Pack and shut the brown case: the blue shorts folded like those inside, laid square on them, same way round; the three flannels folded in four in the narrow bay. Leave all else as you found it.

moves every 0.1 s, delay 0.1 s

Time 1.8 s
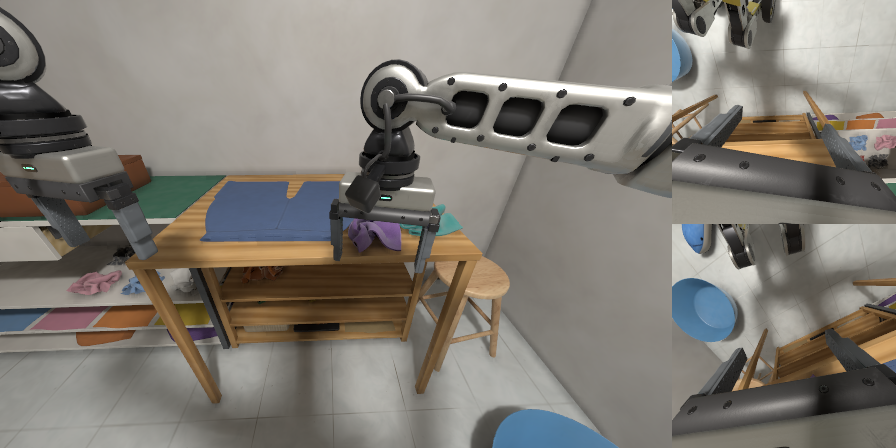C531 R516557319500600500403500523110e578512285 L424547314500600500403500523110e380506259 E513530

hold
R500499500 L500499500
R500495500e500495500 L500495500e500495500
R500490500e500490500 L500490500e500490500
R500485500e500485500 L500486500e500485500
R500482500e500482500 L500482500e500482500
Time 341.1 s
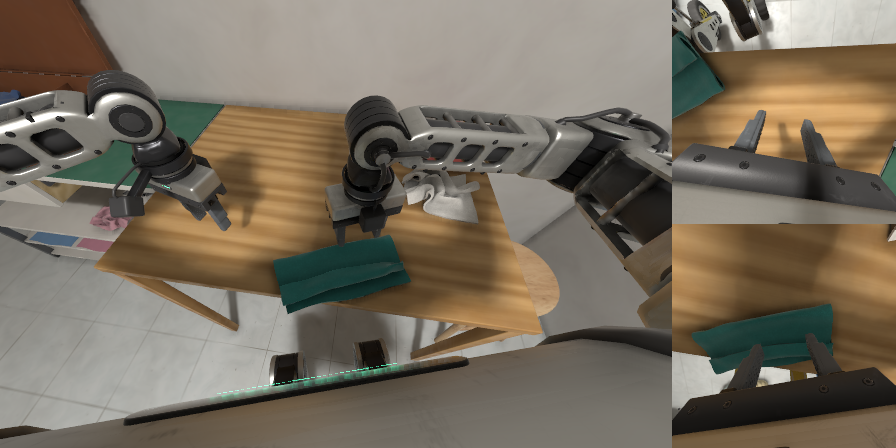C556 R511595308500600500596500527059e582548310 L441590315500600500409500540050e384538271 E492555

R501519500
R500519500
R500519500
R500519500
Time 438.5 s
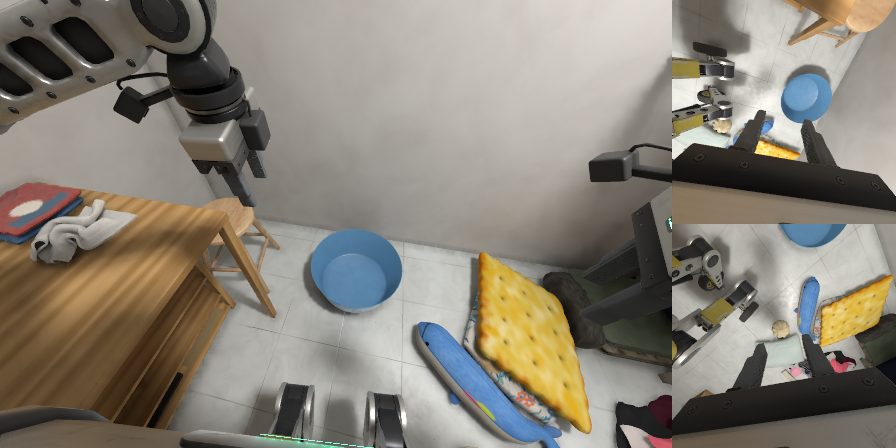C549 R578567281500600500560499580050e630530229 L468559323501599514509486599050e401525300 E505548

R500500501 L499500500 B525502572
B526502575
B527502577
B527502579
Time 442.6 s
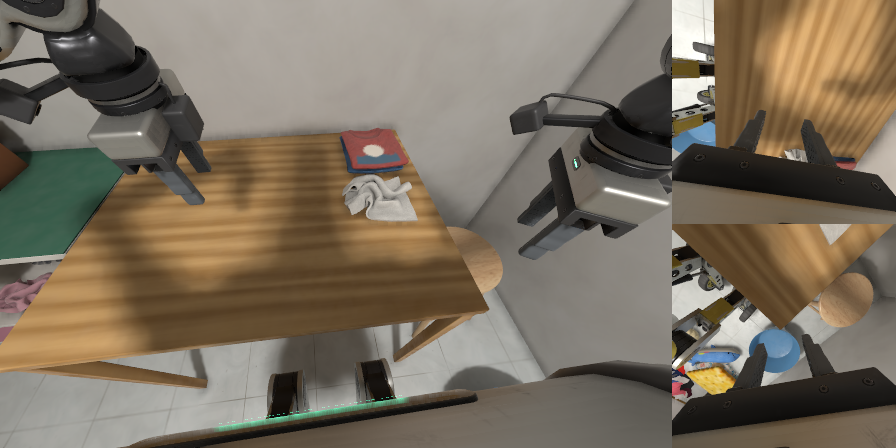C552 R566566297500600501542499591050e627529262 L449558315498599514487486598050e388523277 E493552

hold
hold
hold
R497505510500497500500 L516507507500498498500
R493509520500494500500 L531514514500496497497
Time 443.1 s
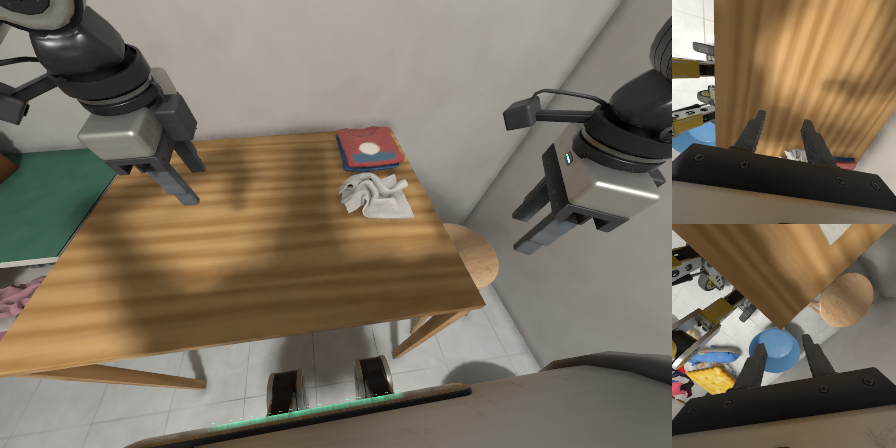C553 R565566298500600501541499591050e626529263 L448558314498599514486486598050e387523275 E492552

R492511524499493500500 L536517517500495497500
R493510523500492500500 L536516516501495496500
R493510522500492500500 L536515515501495496500
R492510523500493500497 L537516516501495496500
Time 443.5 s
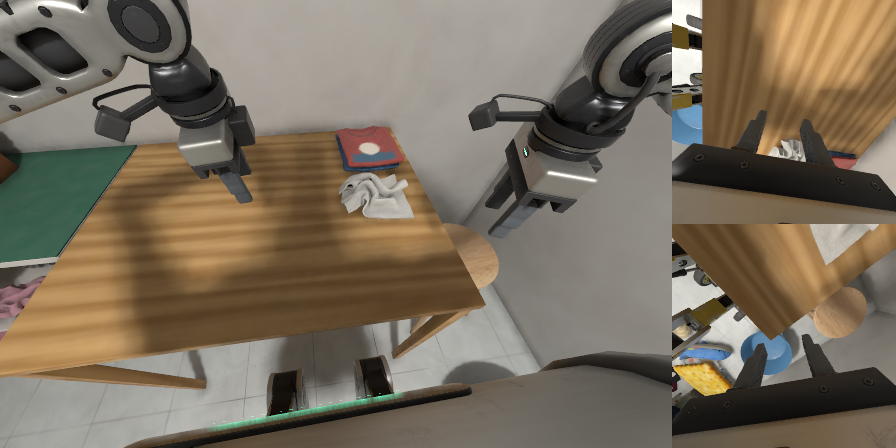C553 R562571309500600500530500595050e623531272 L465566322503599515478486597047e397526286 E492552

R492511523501493500500 L536516517501495496500
R493510523501493500500 L536516516501495496500
R493510523500493500500 L536515516501495496500e526504514
R492510523500493500500 L536515516501495496500
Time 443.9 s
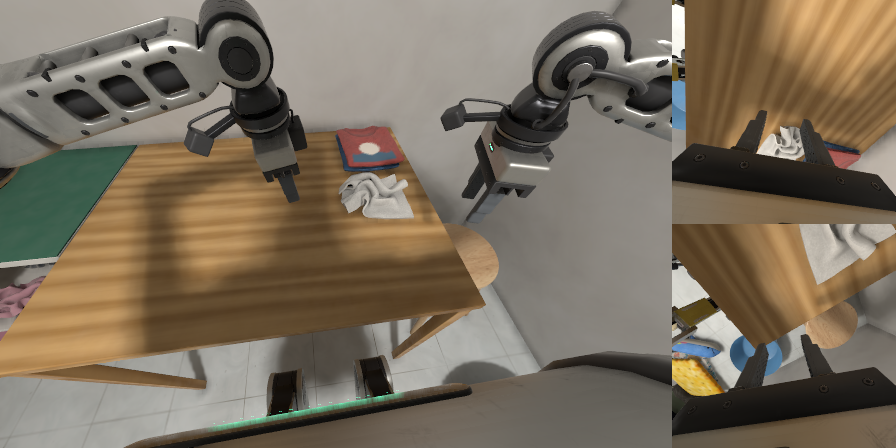C553 R559575318500600500520500598047e619533280 L480572328506599516470487595047e410530294 E492552

R492510523500493500500 L536515516501495496500
R492511523500493501500 L535517516501495496500
R490517522502494501500 L529519517501494496500
R488523521503495500500 L523522518500492496500
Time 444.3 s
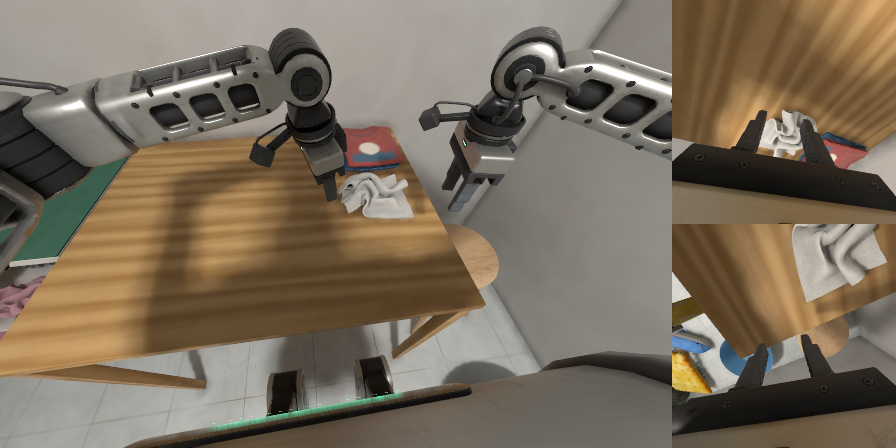C553 R555580328500600499510501600047e614536288 L496579335510598517462488592047e423533299 E492552

R486526520503495500500e488507513 L520524518500491496500
R486526520504495500500 L519525517500491496500
R486525521504496500500 L519524517500491496500
R487524519503496500500 L518522516500492496500
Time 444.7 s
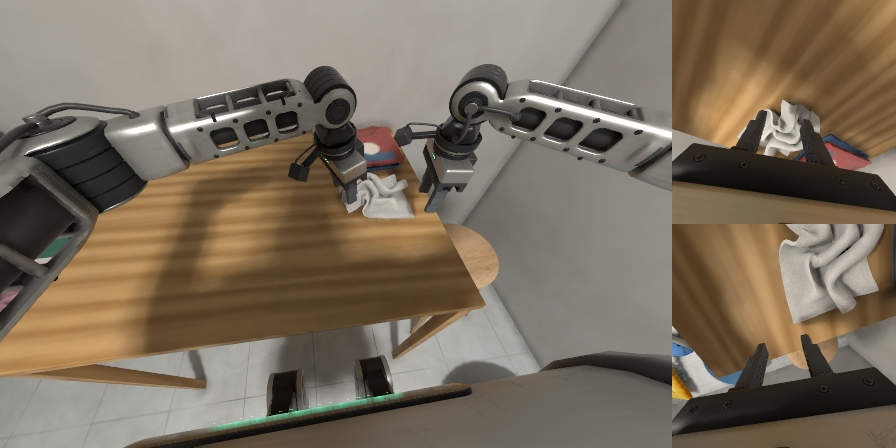C553 R550591337500600504502496600047e608540293 L505589343514597518450491586047e433539301 E492552

R492515512 L512514510500495497500
L504504504501498499500
R500499500501500500500
R500499500
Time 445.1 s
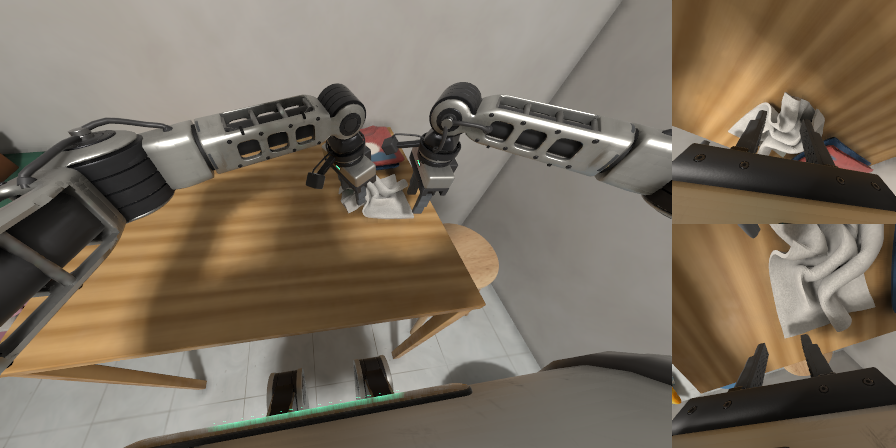C553 R546598343500600506498494600047e604543297 L511596348516597519443493582047e439543301 E492552

R500501501 L499501500500500500492
R501509502500499500500 L499509502501499503500
R503517504500498500500 L499519503502498506494
R504520505500498500500 L500523504503497508500
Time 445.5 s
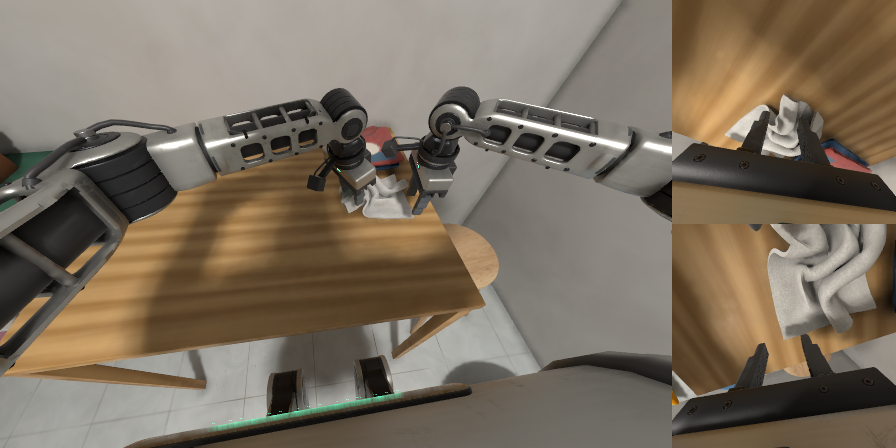C553 R546600343500600507497493600047e604543297 L510598348513597521442490581033e440543301 E492552

R503520505500498500500 L499522504503497507500
R501517503 L499517502502498504500
R500514501 L500513501
R500511500 L500511500
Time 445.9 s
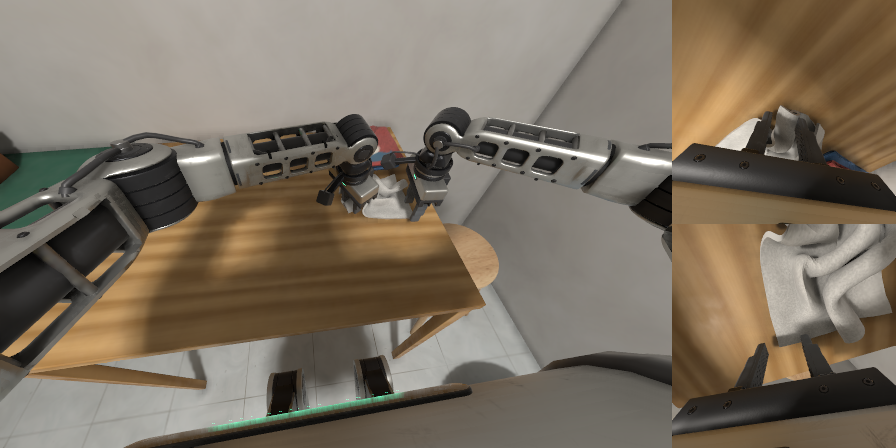C553 R547608345500600507495493600047e604546297 L510607349504597524440483578033e445546301 E492552

R500510500 L500510500
R500507500 L500506500
L500502500
hold
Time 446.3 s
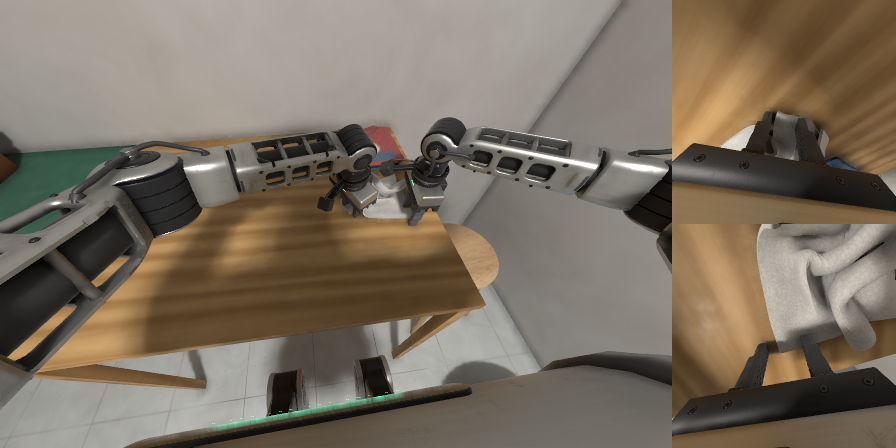C553 R547612345500600507495493600047e603548296 L510611349504597524440483578033e446549300 E492552

hold
R500500500
R500501500 L500501500
L500502500
R500501500
R500501500
hold
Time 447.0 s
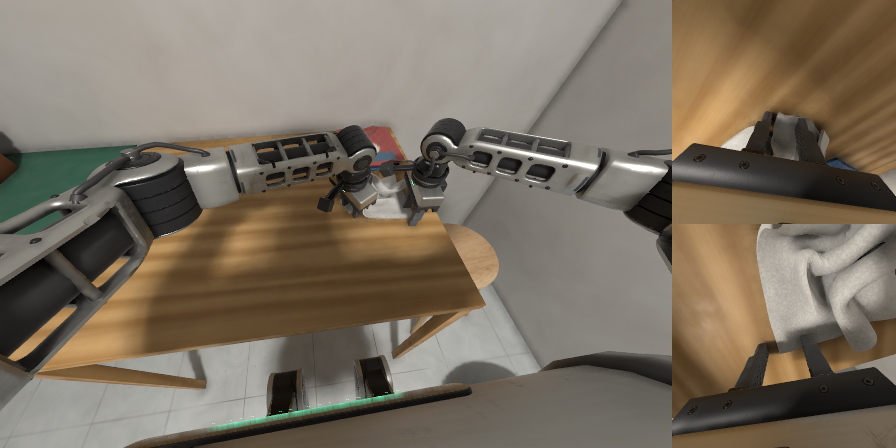C553 R547612345500600507495493600047e603548296 L510611349504597524440483578033e446549300 E492552

hold
R500500501500500500490 L500501500500500501493
R500500502 L499501501
R500500504500500500481 L499500501501500501488
R500501504 L499500501502500501500
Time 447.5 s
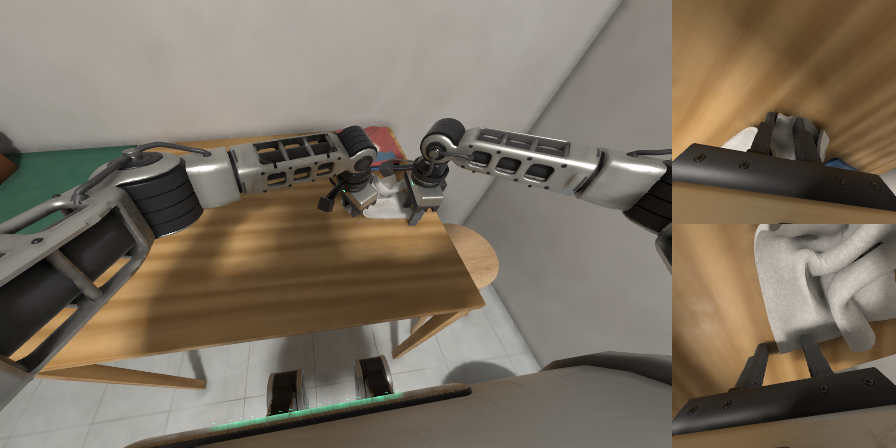C553 R547612346500600507495493600047e603548297 L510611350503597525440482578019e446549300 E492552

R500501504500500500472 L499502501502500501493
R500501503 L499502502501500501500
R500501504500500500491 L499502502501500501495
R500502504 L499502502501500501500
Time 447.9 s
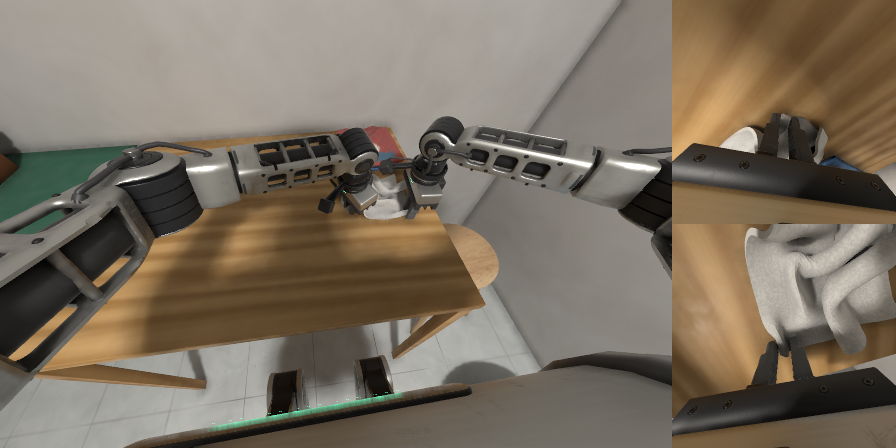C553 R547612347500600507495493600009e602548297 L510611350501596527441479578009e446549300 E492552

R500503503500500500495 L498504501501500502500
R500502502500500500495 L499503501501500502495
L499503500501500501495
hold
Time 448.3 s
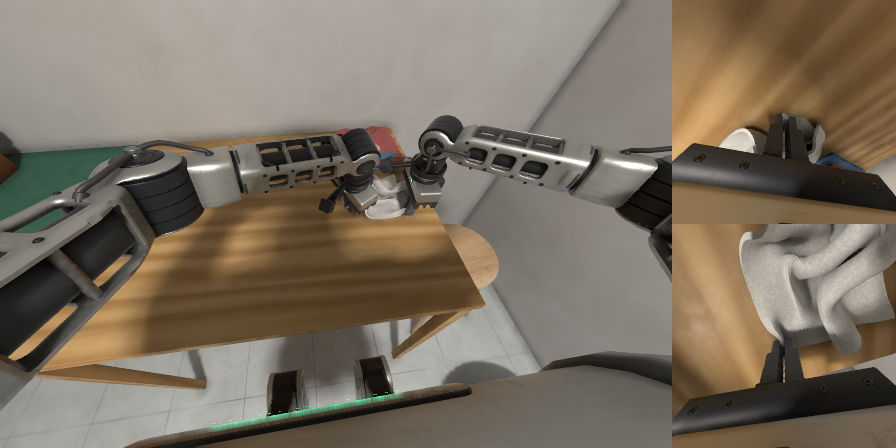C552 R547612348500600507495493600005e602548298 L509611351500595530441476577006e447548300 E492552

hold
R500503500
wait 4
R500490499499500500500 L498492497493503502500
R500479497 L496481495488505504500
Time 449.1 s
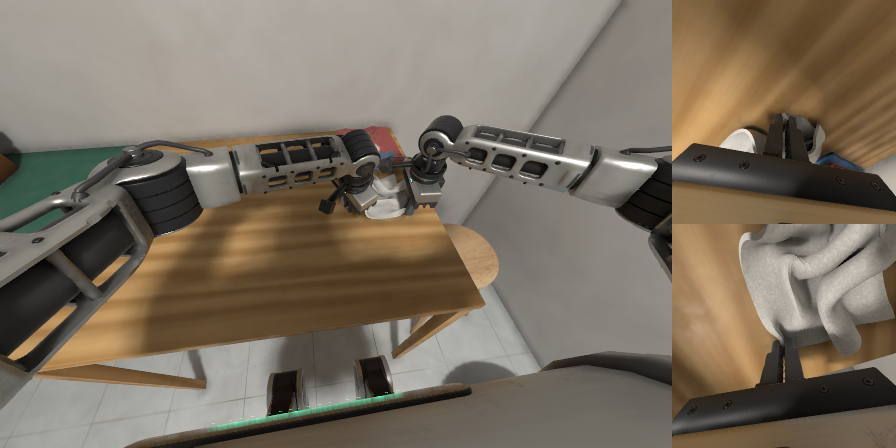C553 R547612348500600507495493600005e602548298 L509610350499596529442476578005e447548300 E492552

R499475496499499501490 L492476493490507503500
R497475494 L486477490495508502500
R496476494500499500500 L482478488497508501500
R496477494 L483478487498508501500
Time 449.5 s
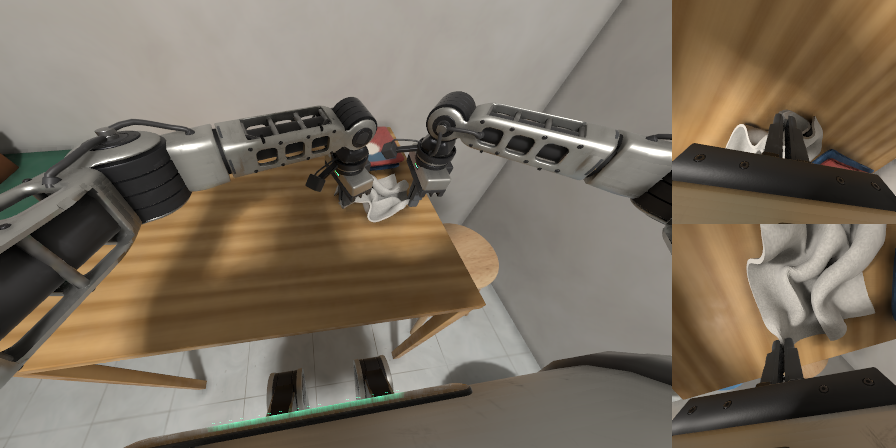C553 R546601346499600507494493600004e603545297 L504600347498598518452483586005e444543301 E492552

R496478494499499500500 L484479488497508502500
R496477495 L483480488497508502500
R495477495500499499500 L483479488497507501500
R494478494500498499500 L482479488497507501500e481488498
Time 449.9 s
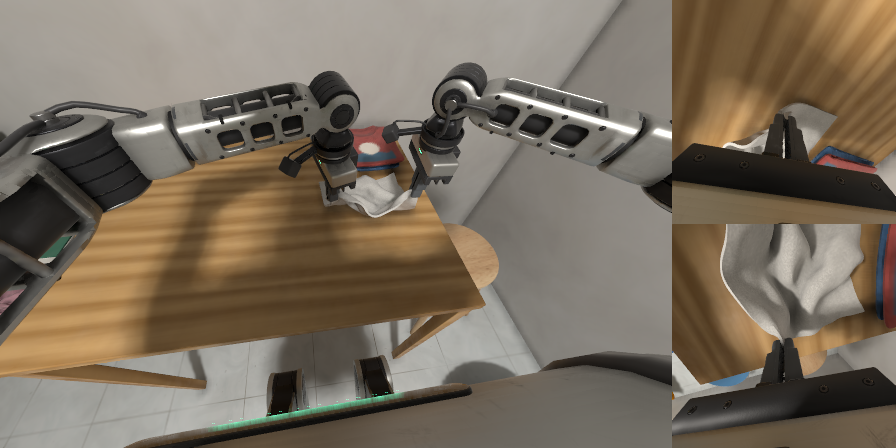C553 R545592344499600506493494600004e604541298 L498592342498599515461485591005e435539301 E492552

R490480493 L481481488498507501500e480488497
R486482493500499500500 L480483489498506501500e480491496
R484484492500499500500 L479484489498506501500e479491495
R484484493 L479484489498506500500
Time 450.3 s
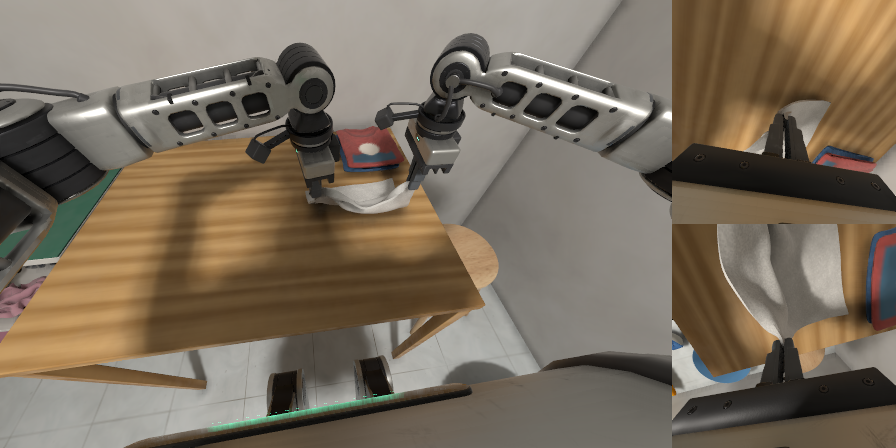C553 R540582341499600507490493599004e602538300 L488583336498599512472488595005e425535300 E492552

R484484492499499500500 L479483489498506500500
R483483492499498500500 L479483489498506501500
R483483492 L479484489497506501500
R485484493500499500500 L480485490498505501500
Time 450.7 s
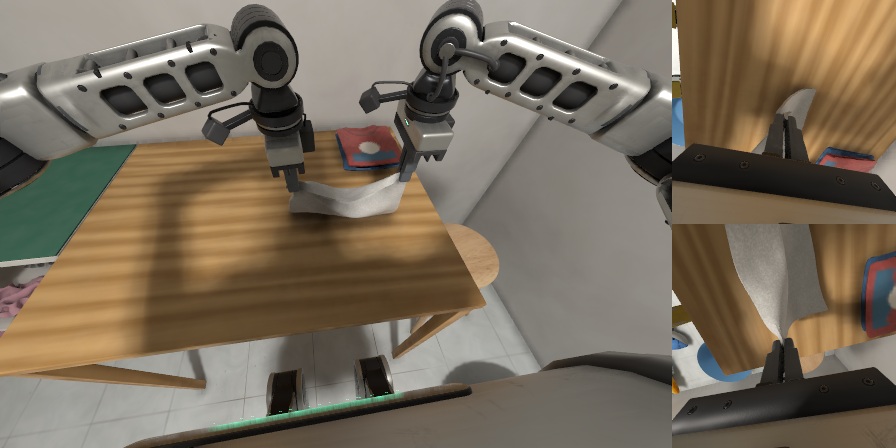C553 R533575338499600506489494599004e597536304 L480575332498600510480490597005e416530297 E492552

R491491496500499500500 L488491494499503500500
R497498499 L497497498
R500501500 L500500500
hold
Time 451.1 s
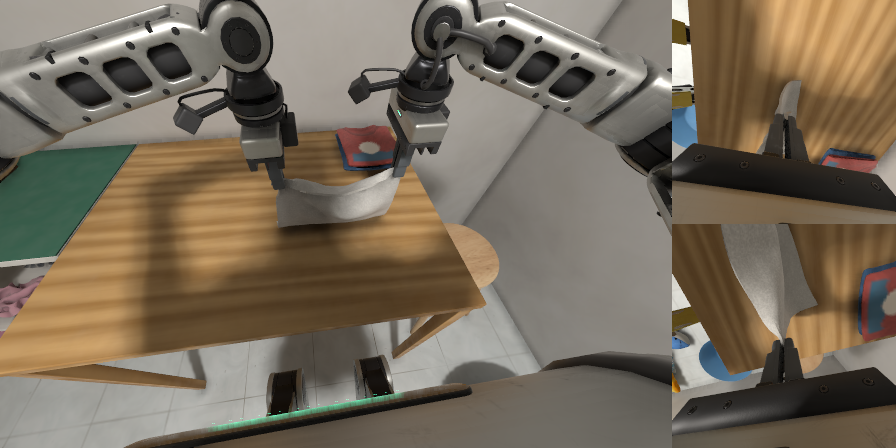C553 R529570336499600506488494599004e594534306 L475571329499600508485492598005e411529294 E492552

hold
hold
hold
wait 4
R500504492 L499504492499501500500
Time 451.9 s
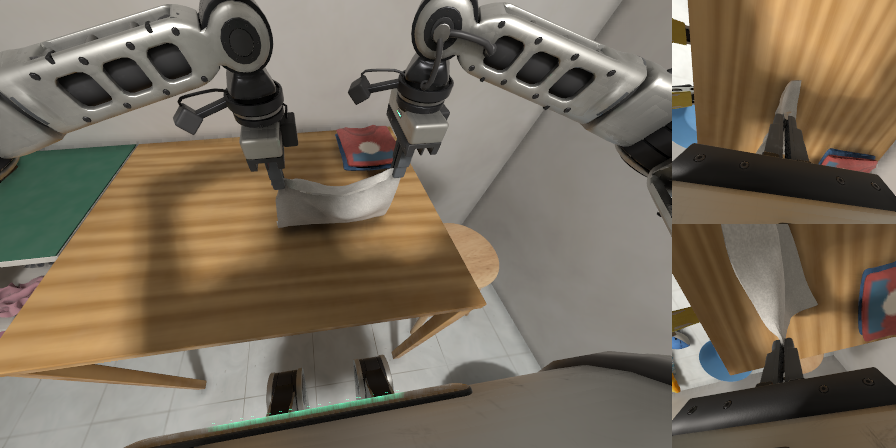C553 R529570336499600506488494599004e594534306 L474571329499600508484492598005e411529294 E492552

R500508484499500500500 L498508483499502500500
R500509481 L498509480499502500500
R500509481e505501496 L498509481498502500500
R500510481 L497510481
